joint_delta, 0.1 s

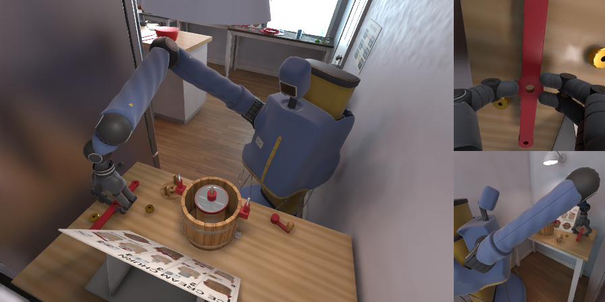R joints 127 11 -124 83 -67 36 27, 870 -7 37, 6 2 -100, -66 75 -3, 28, tips 0 -27 158, 15 23 161, -15 24 161. Torso joints 320. Base. Camera 810 577 738, -44 -62 -65, -85 52 8

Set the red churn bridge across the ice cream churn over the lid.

R530531516540530466473485t500521488i500480489m500479489 B500500500
